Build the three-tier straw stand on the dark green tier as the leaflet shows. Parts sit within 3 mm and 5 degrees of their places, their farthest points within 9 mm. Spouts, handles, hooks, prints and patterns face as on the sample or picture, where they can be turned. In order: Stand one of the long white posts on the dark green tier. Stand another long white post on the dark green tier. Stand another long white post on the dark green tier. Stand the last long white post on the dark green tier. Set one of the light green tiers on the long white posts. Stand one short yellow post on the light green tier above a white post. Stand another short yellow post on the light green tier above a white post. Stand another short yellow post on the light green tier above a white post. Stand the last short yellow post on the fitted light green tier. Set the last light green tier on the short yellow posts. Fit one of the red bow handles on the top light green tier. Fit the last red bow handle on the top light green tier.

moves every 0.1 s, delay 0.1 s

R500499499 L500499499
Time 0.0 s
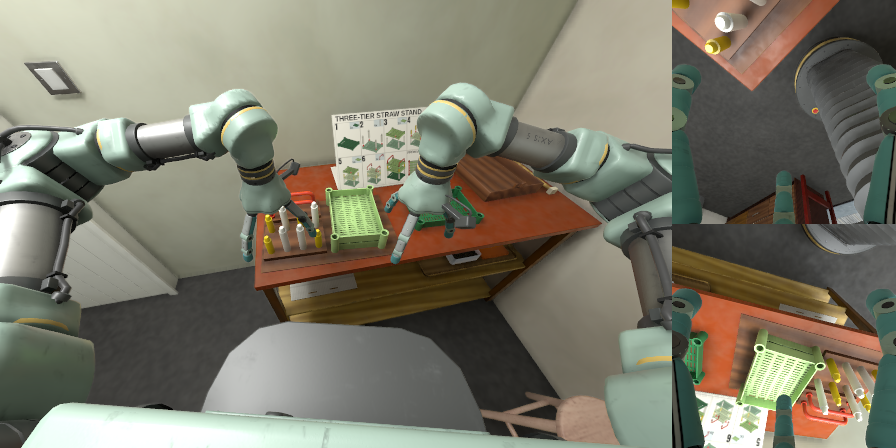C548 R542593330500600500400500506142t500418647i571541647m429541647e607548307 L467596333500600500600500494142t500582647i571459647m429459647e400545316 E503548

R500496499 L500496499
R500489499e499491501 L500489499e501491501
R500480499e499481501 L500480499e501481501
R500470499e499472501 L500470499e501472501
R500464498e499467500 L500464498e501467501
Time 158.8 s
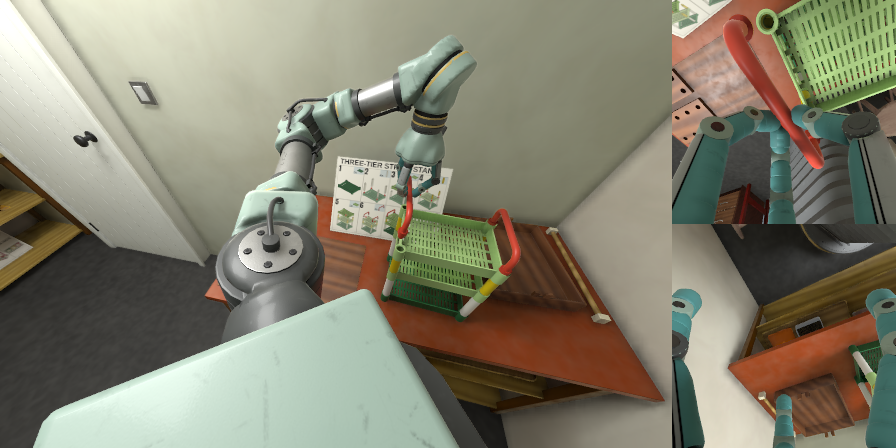C546 R608594237500600500462500592142t500418647i571541647m429541647e615549168 L545582357499600500597501475007t500516645i507492643m494493642e483553374 E567546

L502509497500504499500
hold
hold
L499499498
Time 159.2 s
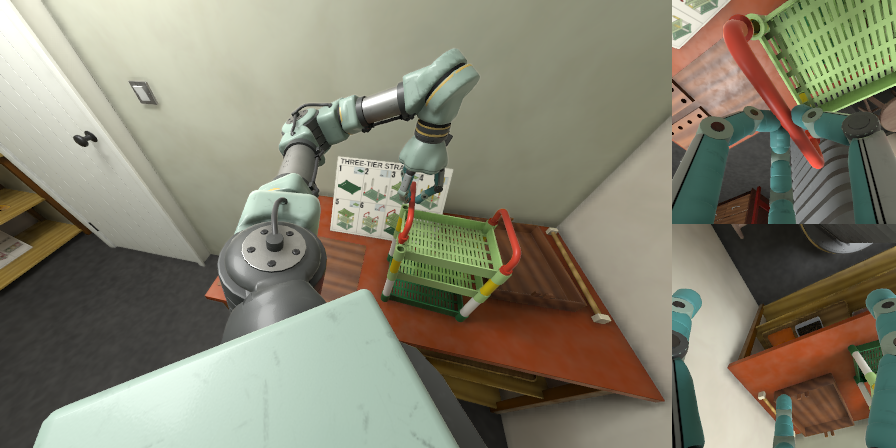C546 R608594237500600500462500592142t500418647i571541647m429541647e616549168 L546585356500600500596500472007t500516645i507492643m494493642e484554373 E567546

hold
hold
L498504499499500496500
L497509499497500493500e485507499
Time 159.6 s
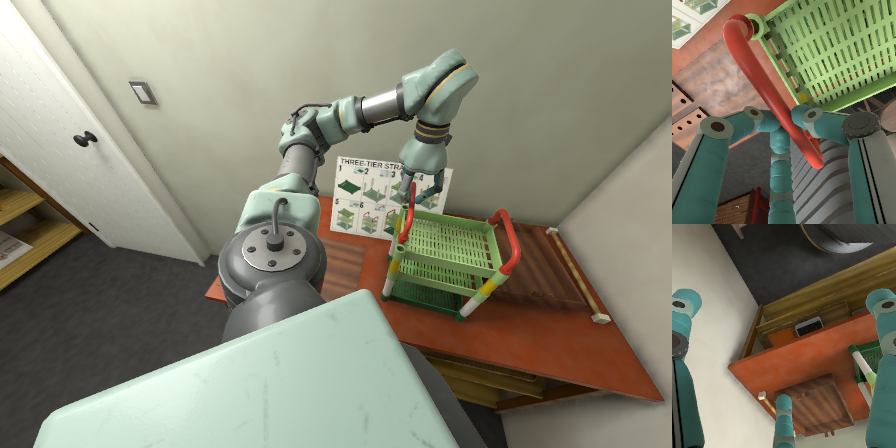C546 R608594237500600500462500592142t500418647i571541647m429541647e615549168 L546585356500600500596499472007t500516645i507492643m494493642e483555374 E567546

L497511498497500493500
L497510498
L498509498
L500509498
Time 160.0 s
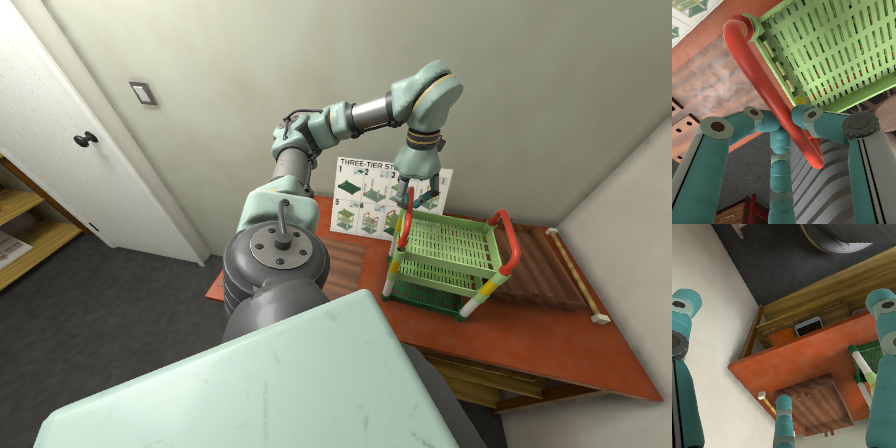C546 R608594237500600500462500592142t500418647i571541647m429541647e616549168 L545590356506600497596493472007t500516645i507492643m494493642e479557373 E567546

L500509498
L500510498
L499511499
L498512499
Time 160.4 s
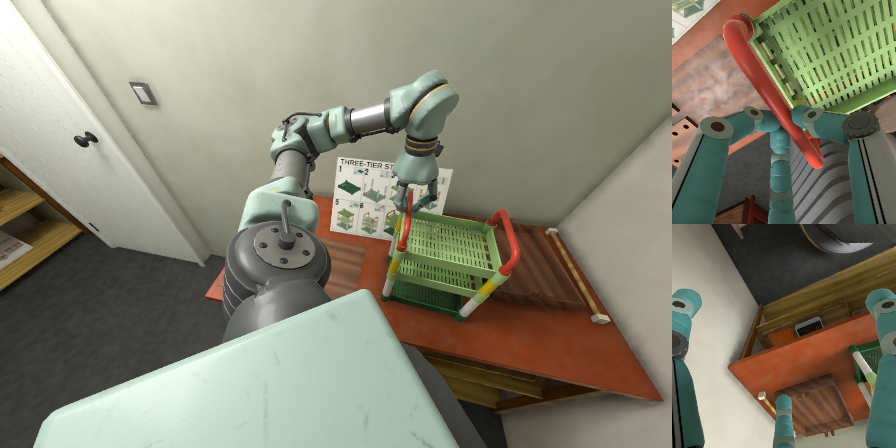C546 R608594237500600500462500592142t500418647i571541647m429541647e615549168 L545593356506600497596493472007t500516645i507492643m494493642e478559373 E567546

L498513499
L498514499
L499513499
L499514499
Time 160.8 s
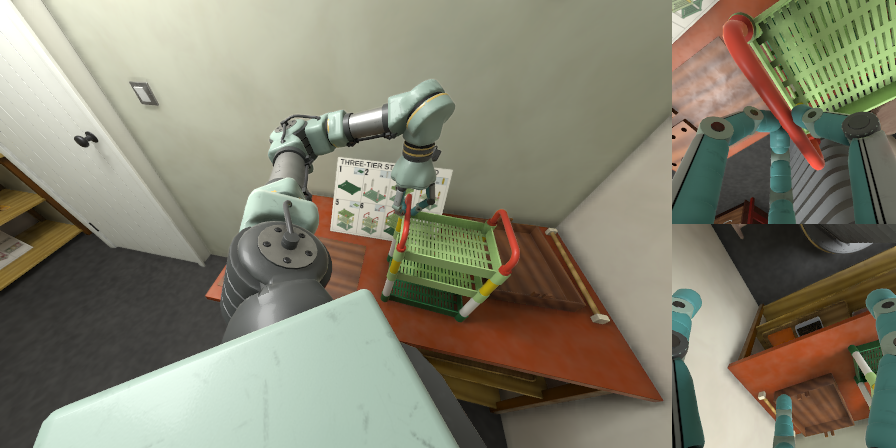C546 R608594237500600500462500592142t500418647i571541647m429541647e616549169 L546595357508600498596492472007t500516644i507492642m495493641e477559374 E567546

hold
hold
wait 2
L499508499t500485492i485511489m514511489
L499503499t500501500i499500500m501500500
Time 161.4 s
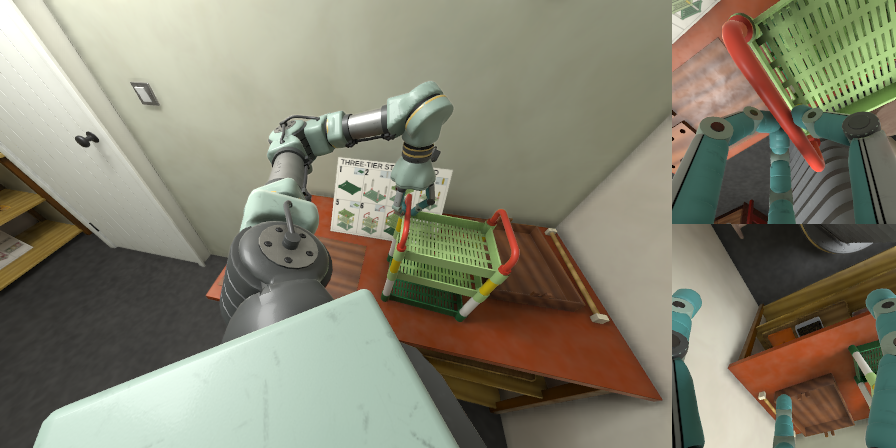C545 R608595237500600500462500592142t500418647i571541647m429541647e616549169 L546595357508600498596492472007t500516644i507492642m495492641e476560374 E567546

L499501499t500501500i501500500m499500500
L500497499t500502500i501499500m498499500
L500490499t500503500i503499500m498499500
L499481498t500509501i510496502m489495502
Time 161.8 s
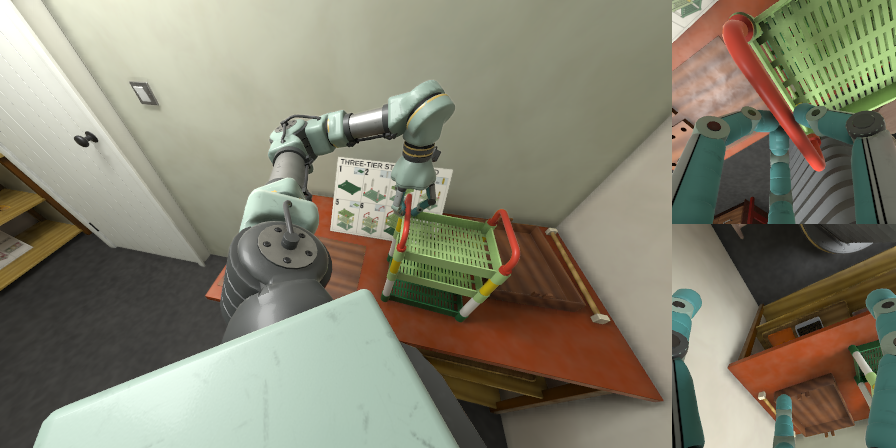C546 R608594237500600500462500592142t500418647i571541647m429541647e616549168 L545594356506600497596493472015t500520645i510490642m492490642e477559373 E567546

L498467498t500513502i518493504m481493504
L493456498t500509501i515495503
L477456502t500504501i509497502m490497503
L458461507
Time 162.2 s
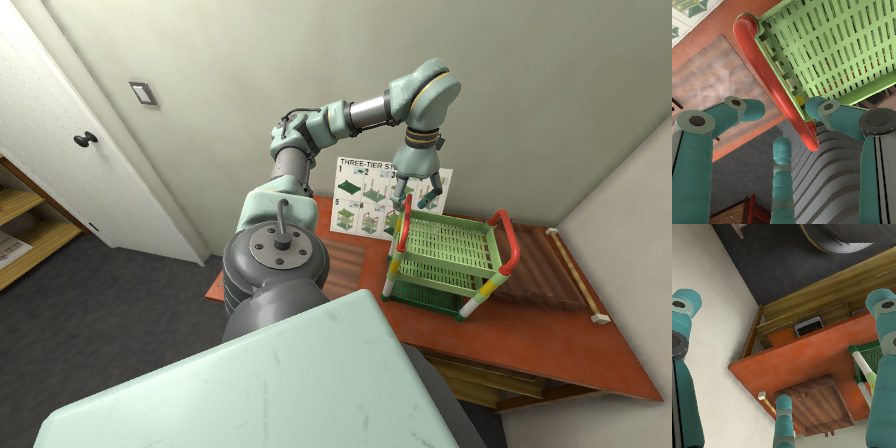C546 R608594237500600500462500592142t500418647i571541647m429541647e615549168 L542583357507600497596493472044t500531646i525485646m475484646e477555373 E567546

L441471511i502499501m498500501
L432479512
L433486512
L438489510e439492482
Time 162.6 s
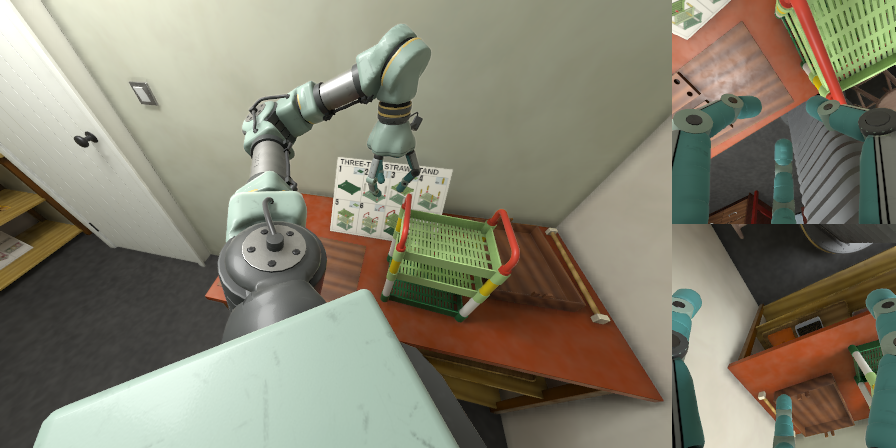C546 R608594237500600500462500592142t500418647i571541647m429541647e616549168 L525577360507600497596493472045t500530647i526484647m474484647e459549370 E567546

L451492508t500501500
L463494505
L477497503
hold
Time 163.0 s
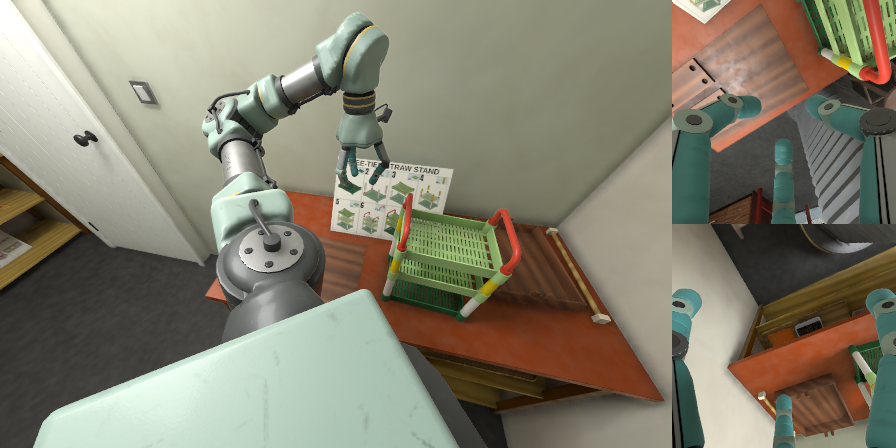C546 R608594237500600500462500592142t500418647i571541647m429541647e616549168 L513574363507600497596493472046t500531647i526484647m473484647e446547365 E567546

hold
hold
hold
hold
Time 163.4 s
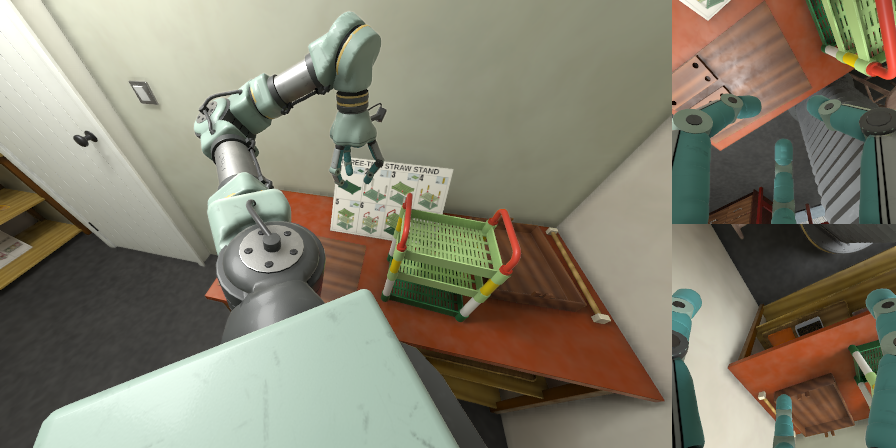C546 R608594237500600500462500592142t500418647i571541647m429541647e616549168 L511574363507600497596493472046t500531647i526484647m473484647e444547364 E567546

hold
hold
hold
hold
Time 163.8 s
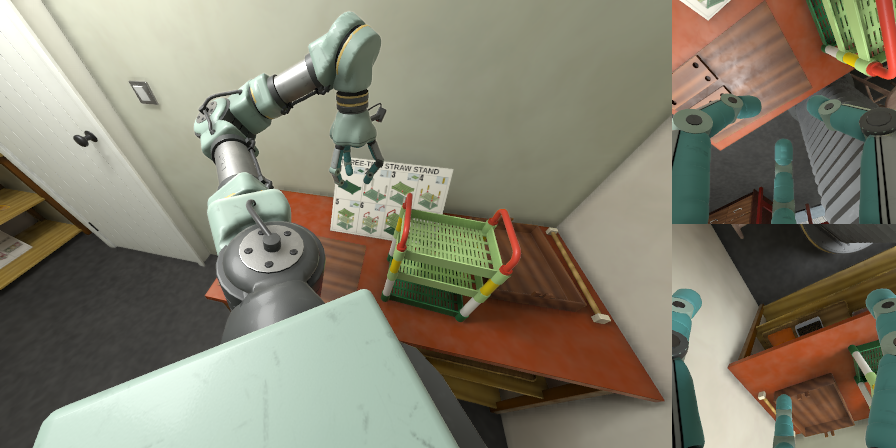C546 R608594237500600500462500592142t500418647i571541647m429541647e616549168 L511574363506600497596493472046t500531647i526484647m473484647e444547364 E567546

hold
hold
hold
hold
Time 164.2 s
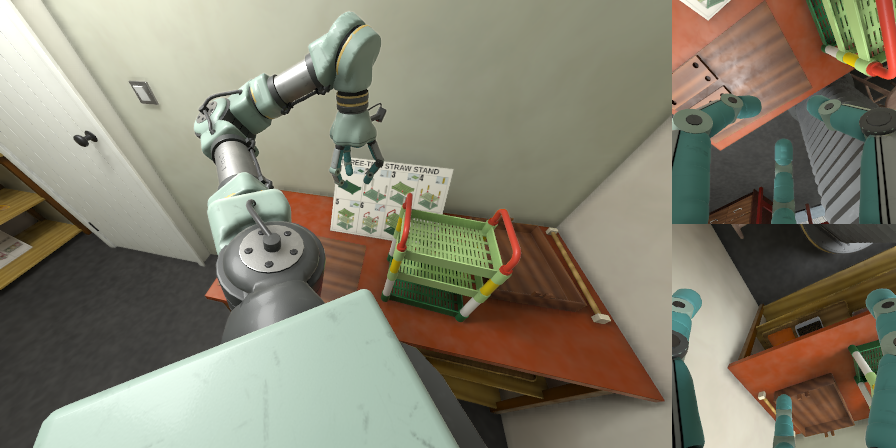C546 R608594237500600500462500592142t500418647i571541647m429541647e616549168 L511574363506600497596493472046t500531647i526484647m473484647e445547364 E567546

done
